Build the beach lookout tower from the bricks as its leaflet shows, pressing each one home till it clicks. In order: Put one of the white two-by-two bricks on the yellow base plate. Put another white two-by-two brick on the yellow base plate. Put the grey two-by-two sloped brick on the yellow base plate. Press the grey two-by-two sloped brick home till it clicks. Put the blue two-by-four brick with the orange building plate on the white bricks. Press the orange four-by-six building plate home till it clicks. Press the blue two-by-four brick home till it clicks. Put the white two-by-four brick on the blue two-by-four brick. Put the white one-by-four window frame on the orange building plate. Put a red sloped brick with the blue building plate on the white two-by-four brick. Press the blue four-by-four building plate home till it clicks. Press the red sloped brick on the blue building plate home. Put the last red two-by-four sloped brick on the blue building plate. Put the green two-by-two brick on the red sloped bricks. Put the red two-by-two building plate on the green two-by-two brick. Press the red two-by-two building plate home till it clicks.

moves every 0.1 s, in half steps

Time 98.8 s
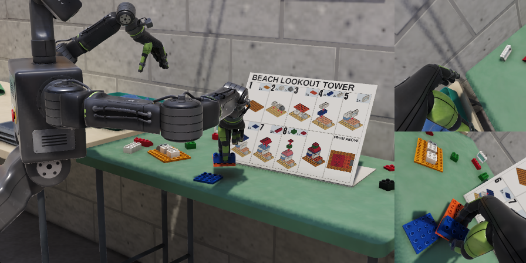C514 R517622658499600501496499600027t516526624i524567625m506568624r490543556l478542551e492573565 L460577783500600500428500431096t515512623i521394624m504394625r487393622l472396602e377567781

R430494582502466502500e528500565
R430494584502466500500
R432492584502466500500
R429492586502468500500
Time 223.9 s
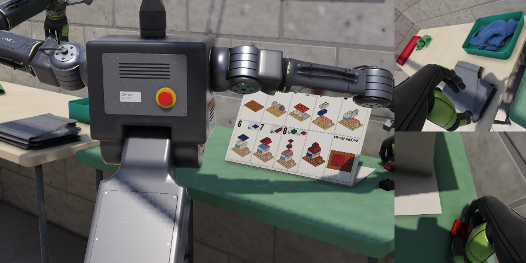C514 R646640675500600500470500595016t517524606i517567608m506544569r490541561l479540555e607563606 L391556730500600500522500402041t515481624i524425625m507425625r490460566l479461560e349536652

R500460502
R503428505
R503406509500498500500
R502392511
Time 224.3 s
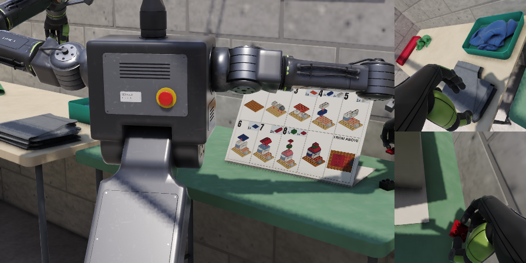C514 R647625676500600500469500595016t517524606i517567608m506544569r490541561l479540555e607559603 L392556730500600500522500402041t515481624i524425625m507425625r490460566l479461560e349536652

R502390511500496500500
R502388511500496500500
R498388514500494500500
R488390514500494500500
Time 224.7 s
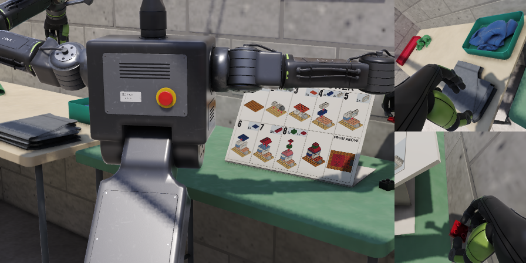C514 R647600680500600500466500594016t517525606i517567608m506544569r490541561l479540555e608554603 L392556730500600500522500402041t515481624i524425625m507425625r490460566l479461560e349536652

R475392516500494502500
R459398518500494502500
R444406519500494500500
R428418521498494500500
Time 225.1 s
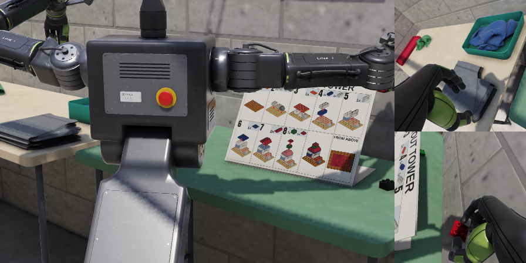C514 R637579684500600500462500593016t517525606i517567608m506544569r490541561l478540555e608551605 L392556730500600500522500402041t515481624i524425625m507425625r490460566l479461560e349536652

R414430520498494500500e499484496
R403444521500494500500
R400456518500494502500
R395464519500492502500
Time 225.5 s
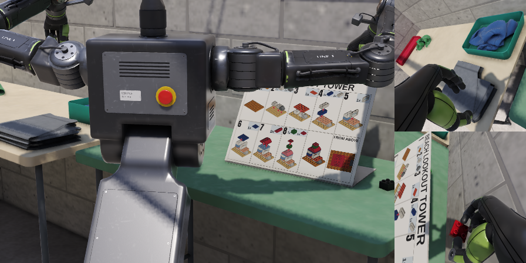C514 R617568689500600499458501591016t517525606i517567608m506544569r490541561l478540555e608549604 L391556730500600500522500402041t515481624i524425625m507425625r490460566l479461560e349536652

R395470519
R392478519500494502500
R388486518500492502500
R388496516500494502500
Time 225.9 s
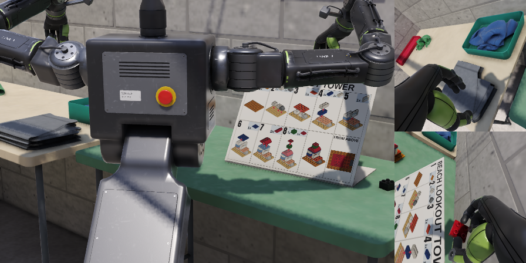C514 R593564693500600499453501588016t517525606i517567608m506544569r490541561l479540555e608549606 L391556730500600500522500402041t515481624i524425625m507425625r490460566l479461560e349536652

R388504514500494502500e499494518 Le500500498
R390514514
R395522511500496500500
R395532509500496500500
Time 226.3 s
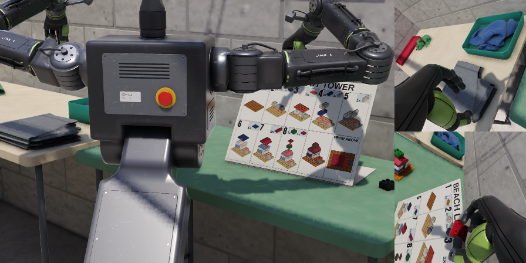C514 R570569696500600498450501587016t517525606i517567608m506544569r490541561l479540555e607548611 L391556730500600500522500402041t515481624i524425625m507425625r490460566l479461560e349536652

R397538509
R399542510
R399544508
R399544508e488504549
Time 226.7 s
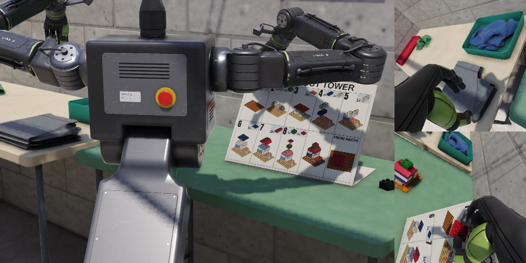C514 R547578699500600498450501587016t517525606i517567608m506544569r490541561l479540555e606550620 L391556730500600500522500402041t515481624i524425625m507425625r490460566l479461560e349536652

R399544508
R399544508
R397544508
R401542508
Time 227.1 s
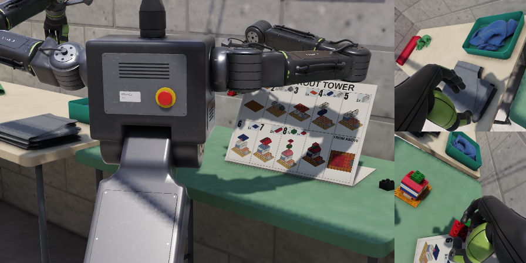C514 R525588701500600499450501587016t517525606i517567608m506544569r490541561l478540555e600552635 L391557730500600500522500402041t515481624i524425625m507425625r490460566l479461560e349536652

R401542508
R399544508500500502500e446516580
R399542510e443516578
R398542514
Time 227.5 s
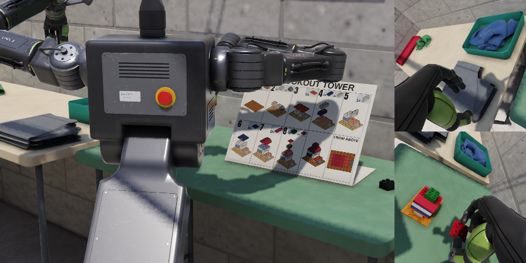C514 R503598703499600498450501587016t517525606i517567608m506544569r490541561l478540555e589556652 L391557730500600500522499402041t515481624i524425625m507425625r490460566l479461560e349536652

R400540516
R401534520
R409532524
R428528521
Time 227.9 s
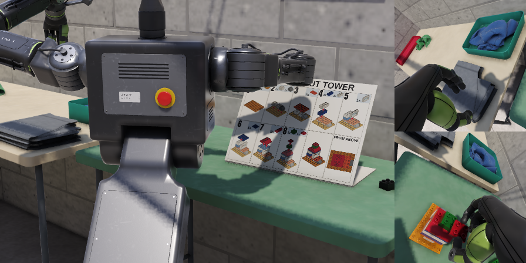C514 R482606708500600498450502586016t517525606i517567608m506544569r490541561l479540555e572561667 L391557730500600500522499402041t515481624i524425625m507425625r490460566l479461560e349536652

R449522514
R475510504
hold
R502498498
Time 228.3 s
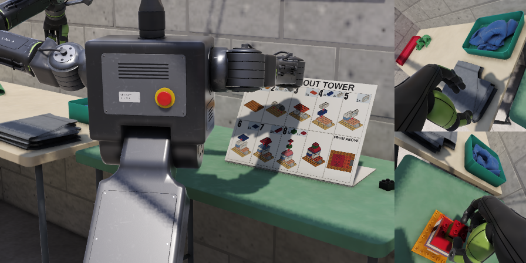C514 R477608710500600499450501587016t517525606i517567608m506544569r490541561l479540555e565564671 L391557730500600500522500402041t515481624i524425625m507425625r490460566l479461560e349536652

hold
hold
R502498498500500502500
R504500499499498506500
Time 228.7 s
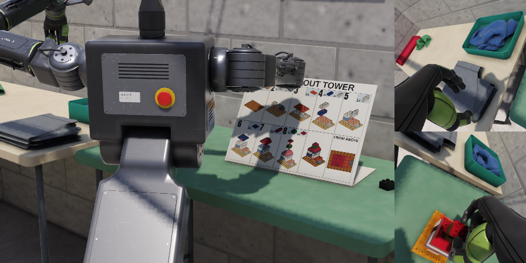C514 R477608710498600498450501586016t517525606i517567608m506544569r490541561l478540555e565564670 L391557730500600500522500402041t515481624i524425625m507425625r490460566l479461560e349536652

R506502499498498510500
R508502499496498513500e520506487
R508502501495498515500
R506502501498500514500
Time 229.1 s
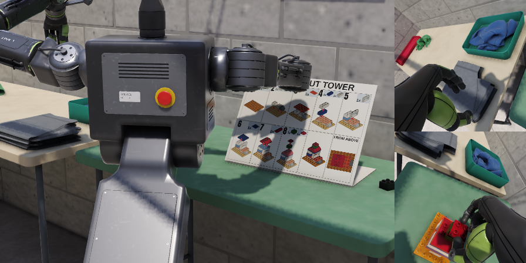C514 R478609710489599496449498586016t517525606i517567608m506544569r490541561l478540555e569566668 L391557730500600500522500402041t515481624i524425625m507425625r490460566l479461560e349536652

R504502499499500508500
R502500498499500504500
R502500498500500502500
R502498498500500502500
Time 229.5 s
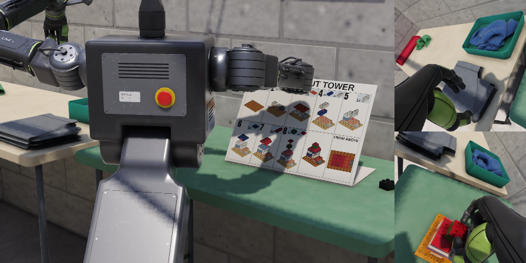C514 R478610710486599495449497586016t517525606i517567608m506544569r490541561l479540555e571567666 L391557730500600500522499402041t515481624i524425625m507425625r490460566l479461560e349536652

R502498498
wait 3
R503498496
hold
hold
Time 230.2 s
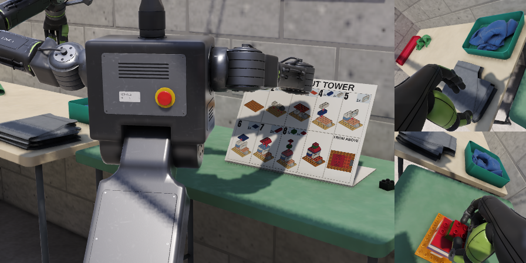C514 R478610710485599495449497586016t517525606i517567608m506544569r490541561l479540555e571567666 L391557730500600500522499402041t515481624i524425625m507425625r490460566l479461560e349536652

hold
R502496498500500502500
R500496498497498504500
R500500498497498504500
R500502500
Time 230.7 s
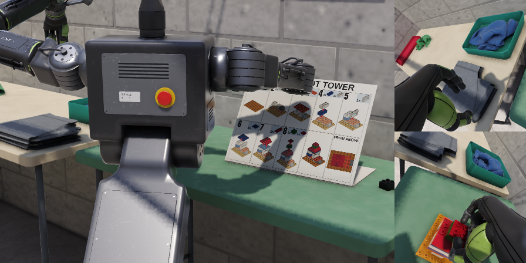C514 R478610710484598493448497585016t517525606i517567608m506544569r490541561l478540555e572568666 L391557730500600500522500402041t515481624i524425625m507425625r490460566l479461560e349536652

R502500498
R503500496
hold
R504500501
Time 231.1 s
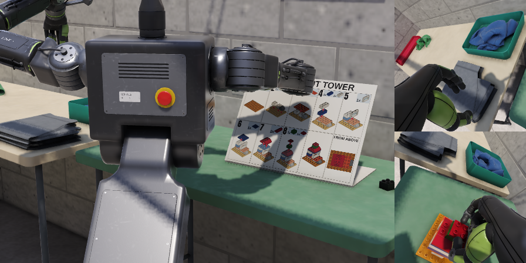C514 R478610710483598493448497585016t517525606i517567608m506544569r490541561l479540555e572568666 L391557730500600500522500402041t515481624i524425625m507425625r490460566l479461560e349536652

R502500502
R498502502
hold
R499502494
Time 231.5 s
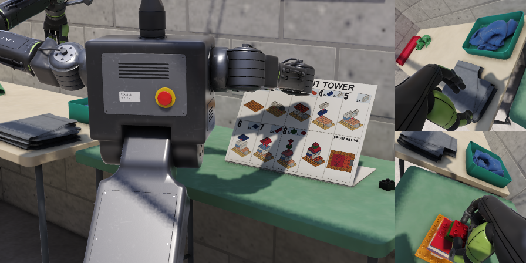C514 R478610711483598493448497585016t517524606i517567608m506544569r490541561l478540555e571568666 L391557730500600500522500402041t515481624i524425625m507425625r490460566l479461560e349536652

hold
R503504496
hold
R502498498
R501500496
hold
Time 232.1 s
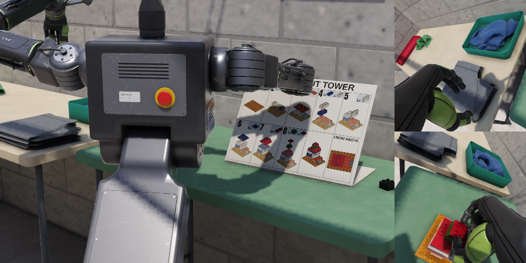C514 R478610711483598493448497585016t517525606i517567608m506544569r490541561l478540555e571568666 L391557730500600500522499402041t515481624i524425625m507425625r490460566l479461560e349536652

hold
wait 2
R499498492
R498496489
R499496492
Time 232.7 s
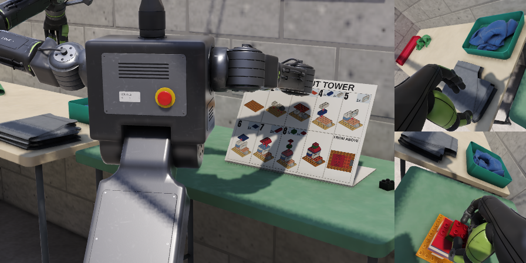C514 R478610710484598493448497585016t517525606i517567608m506544569r490541561l479540555e571568666 L391557730500600500522499402041t515481624i524425625m507425625r490460566l479461560e349536652

hold
hold
hold
R502498498500500502500
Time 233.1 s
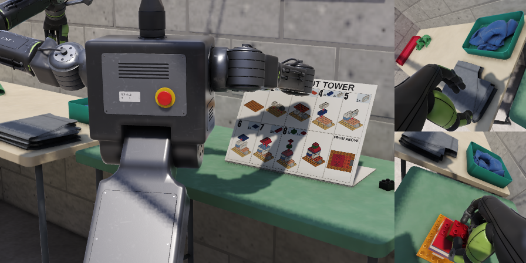C514 R478610709484598493448497585016t517525606i517567608m506544569r490541561l478540555e571568666 L391557730500600500522500402041t515481624i524425625m507425625r490460566l479461560e349536652

R502496498499500506500
R502496498497502506500
R502496498497502504500
R502496500499500504500
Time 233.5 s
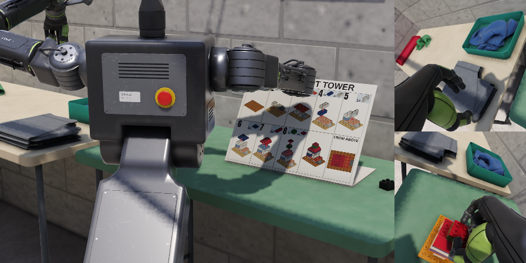C514 R478610709480598492449497586016t517525606i517567608m506544569r490541561l478540555e572569665 L391557730500600500522500402041t515481624i524425625m507425625r490460566l479461560e349536652

R502498498499500504500
R502498498
hold
hold
hold
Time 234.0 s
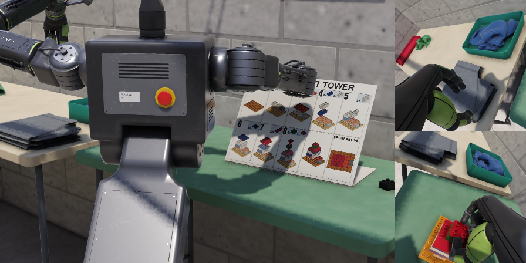C514 R478610710479597491449496586016t517525606i517567608m506544569r490541561l478540555e573569665 L391557730500600500522499402041t515481624i524425625m507425625r490460566l479461560e349536652

R503498496500498502500
R503498496497498504500
R502500498497498504500
R502502500
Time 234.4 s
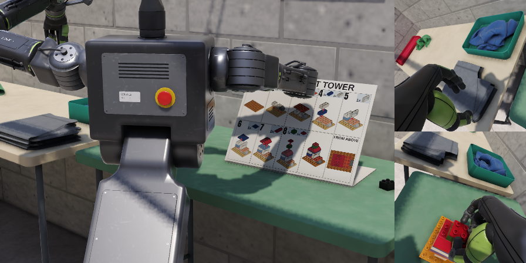C514 R478610710477597490448497585016t517525606i517567608m506544569r490541561l478540555e573570664 L391557730500600500522499402041t515481624i524425625m507425625r490460566l479461560e349536652

hold
R503500496
R502500498
R502500500
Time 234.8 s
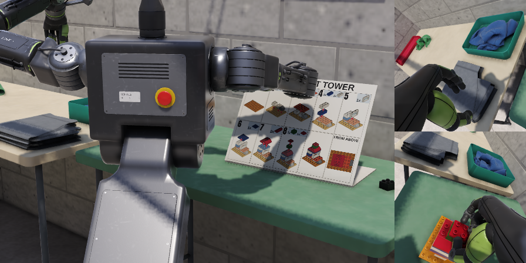C514 R478610710477597490448497585016t517525606i517567608m506544569r490541561l478540555e573570664 L391557730500600500522500402041t515481624i524425625m507425625r490460566l479461560e349536652

R502502502
R498502500
hold
R499502494
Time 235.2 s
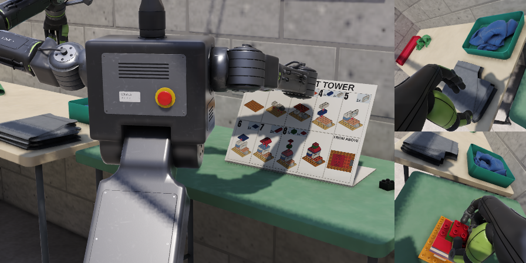C514 R477610710477597490448496585016t517525606i517567608m506544569r490541561l478540555e573570664 L391557730500600500522500402041t515481624i524425625m507425625r490460566l479461560e349536652

R501504494
R503506496
R505506497
hold
R501500496
hold
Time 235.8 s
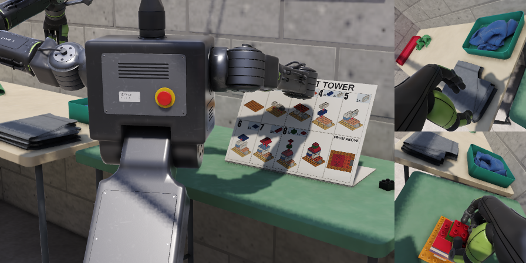C514 R477610710477597490448496585016t517525606i517567608m506544569r490541561l478540555e573570664 L391557730500600500522500402041t515481624i524425625m507425625r490460566l479461560e349536652

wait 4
R503502496t499500500i500498499
Rt501500500i500499500
Rt500498500i500502500
Rt499495501i499505500
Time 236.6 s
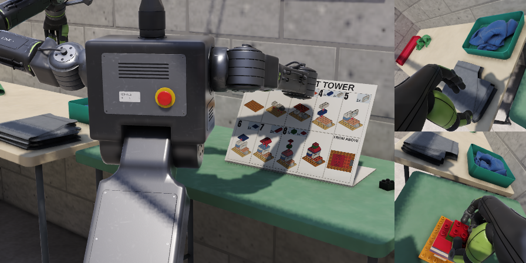C514 R477611710477597490448496585016t518524606i517567607m506544569r490541561l479540555e573570664 L391557730500600500522500402041t515481624i524425625m507425625r490460566l479461560e349536652

R501500496t499495500i499505500
Rt499498500i499504500m500500501r500500501l500500501
Rm500500503r500500502l500500502
Rm500500504
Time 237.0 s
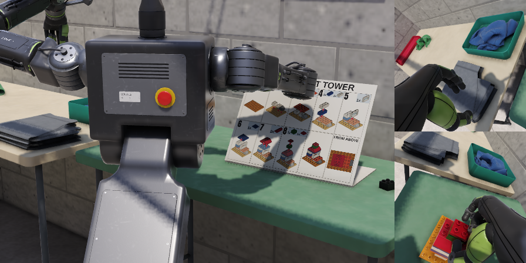C514 R477611709477597490448497585023t516520606i516573608m506543570r490541562l478540556e573570664 L391557730500600500522499402041t515481624i524425625m507425625r490460566l479461560e349536652

R502496498500500498500r500500502
R500494498503500494500m500500502r500500502l500500501
R500490498506500489500r500500502
R499486496509500483500m500500501
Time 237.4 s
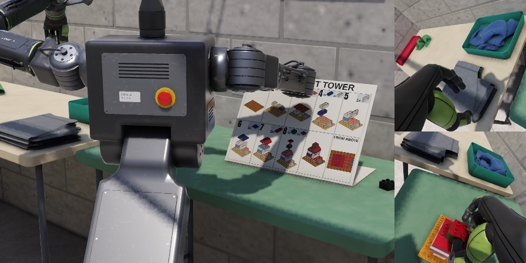C514 R477610709481598492448497585023t516520606i516573608m506543573r490541565l478540558e572569665 L391557730500600500522500402041t515481624i524425625m507425625r490460566l479461560e349536652

R497486493509500479500t501512500i501488500l501499502
R499490494509500479500
R499494496509500481500t501506500i500498500
R501498496507500485500t500500499i500500499m500500499l500500499
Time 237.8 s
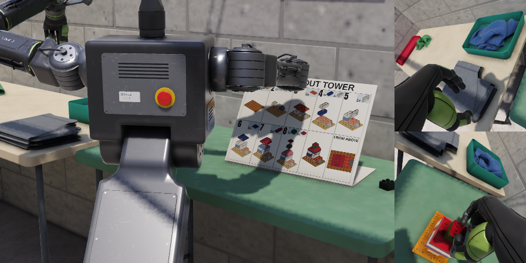C514 R477609709496600498447499585008t517530607i518564608m506543574r490541566l479539560e567565669 L391557730500600500522499402041t515481624i524425625m507425625r490460566l479461560e349536652

R501498496503500492500t500496500i500497500m500500501l500499500
Rt501500500m500500501
Rt500503500
Rt500504500i501495500
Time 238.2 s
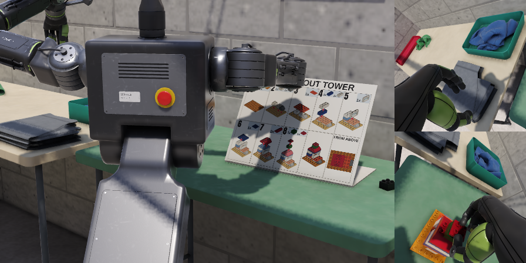C514 R477609709499600500447500585008t518530607i518562608m506543574r490541566l478539560e566564670 L391557730500600500522499402041t515481624i524425625m507425625r490460566l479461560e349536652

Rt500504500i501495500
Rt500503500i501495500
Rt500503500i500495500
Rt500503500i500495500
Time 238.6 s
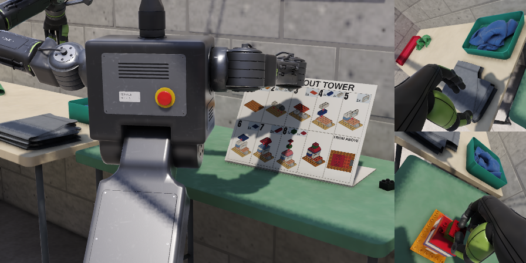C514 R477609709499600500447500585000t517534607i519556608m506543574r490541566l478539560e566564670 L391557730500600500522500402041t515481624i524425625m507425625r490460566l479461560e349536652

Rt500503500i500495500
Rt500503500
Rt500504500
Rt500504500
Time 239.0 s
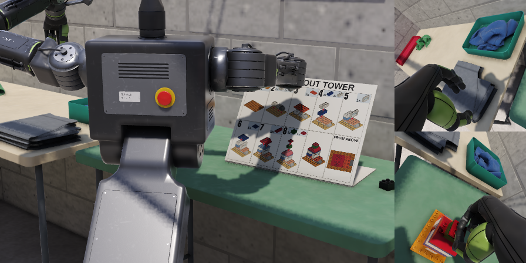C514 R477608709499600500447500585000t517538607i519551608m506543574r490541566l478539560e566564670 L391557730500600500522500402041t515481624i524425625m507425625r490460566l479461560e349536652

Rt500505500
Rt500501499i500498499
Rt501505497i501495497m500500498r500500499l501501498
Rt501508494i502492494m500500497r500500497
R502500498502500498500t501510494i502491494m500500497l501500497
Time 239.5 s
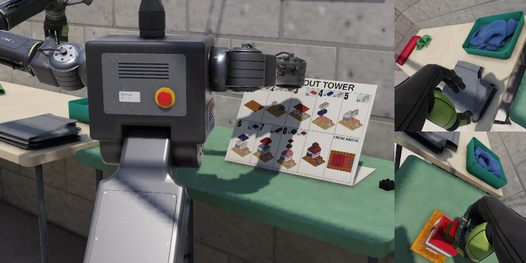C514 R477609709500600500447500585000t517540606i519550607m506543572r490541564l479539558e566564670 L391557730500600500522499402041t515481624i524425625m507425625r490460566l479461560e349536652

R500504500m500500497r500500497l501500497
R500508500m500500497r500500497
R502510500m500500497r500500497l500500498
R504514499m500500497r500500497l500500498
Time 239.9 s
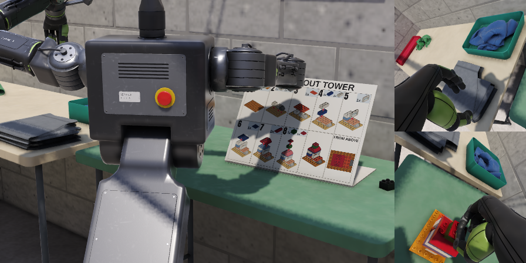C514 R477609709500600501447499585000t517540606i519550607m507544568r490540560l479539555e566564670 L391556730500600500522500402041t515481624i524425625m507425625r490460566l479461560e349536652

R505518497m500500497l500500498
R505522497m500500497r500501497l500501498
R507526495m500500497l500501498
R507530495t501509496
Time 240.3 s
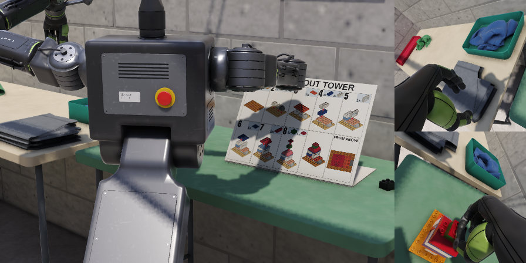C514 R477610709499600502447498585000t517540605i520550606m507544565r490541557l478540552e566565670 L391556730500600500522500402041t515481624i524425625m507425625r490460566l479461560e349536652

R505532493m500501498r500501499l500501499
R500498500498500498500
Rm500501499r500501499l500501499
Rr499501499
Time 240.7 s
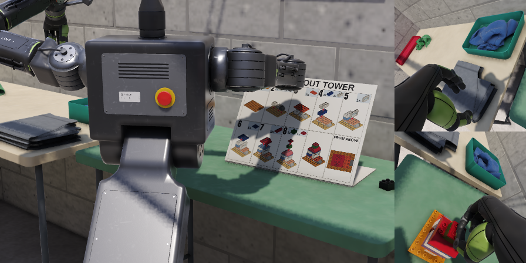C514 R477610710500600502447498585000t517540606i519550607m507545563r490542556l478541551e566565670 L391557731500600499522499402041t515481624i524425625m507425625r490460566l479461560e349536652

hold
hold
hold
R503496496498500498500
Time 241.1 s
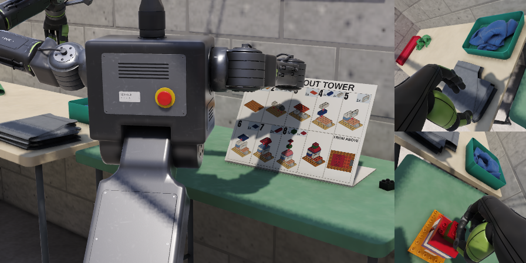C514 R477610710500600501447499585000t517540606i519550607m507545563r489543556l478542551e566565670 L391557730500600500522500402041t515481624i524425625m507425625r490460566l479461560e349536652

R501492496t501504498i501496498m500501498r500501498l500501499
R501486496t500500499i500499499m500500499r500501499l500501500
R501484496m500499502r500500502l501499502
R503488496i500500499m500499504r500499504l501498503
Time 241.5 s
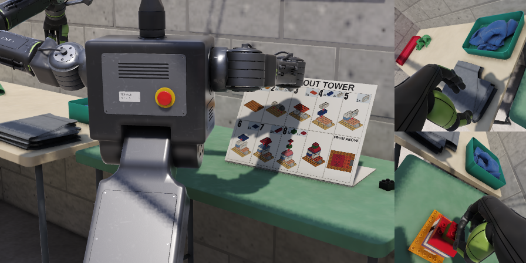C514 R477608709501600501447500585000t517539606i519551607m507544563r490543557l478542551e565564670 L391557730500600500522499402041t515481624i524425625m507425625r490460566l479461560e349536652

Rm500499504r500499504l501498503
Rm500500503r500499502
Rm500500502r500499501l501500501
R500494498t500501500i500499500m500500502
R502482498t501492510i498508510m500500502r500500502l500500502
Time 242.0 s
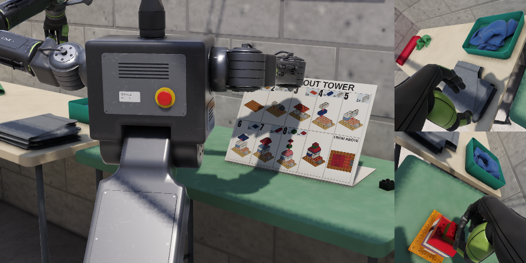C514 R477607709501600501447500585000t517539606i519551607m507544567r490541560l479540554e566563670 L391557730500600500522500402041t515481624i524425625m507425625r490460566l479461560e349536652

R511466496t499469520i496534520m500499504r500498503l501498503
R536452490t500454516i495551514m500498504r500498504l501498503
R559446485498500502500t500462506i499539504m499500505l501499503
R576446482t498478498i500520497r500500502l500500502
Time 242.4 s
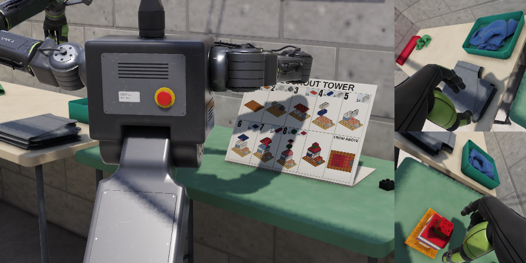C514 R484598708500600500447500585061t517496625i514600625m506542572r490539564l479538558e572559667 L391557730501600500522499402041t515481624i524425625m507425625r490460566l479461560e349536652

R580454481i501506498r500500502e566472454
R570464483l500501501
R551474488r500501501
R526486492
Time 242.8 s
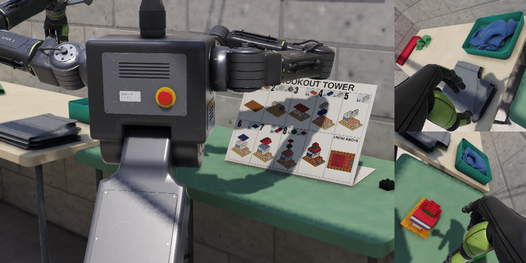C514 R499590705500600500447500585071t515488623i515603625m506544574r490540566l479539559e583554659 L391556730500600500522500402041t515481624i524425625m507425625r490460566l479461560e349536652

R509494497i500503499
hold
hold
hold
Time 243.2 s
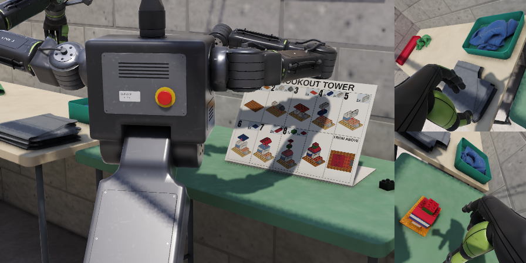C514 R499590705500600500447500585071t515488623i515604624m506544574r490540566l479539559e584554658 L391557730501600500522499402041t515481624i524425625m507425625r490460566l479461560e349536652

hold
hold
hold
hold
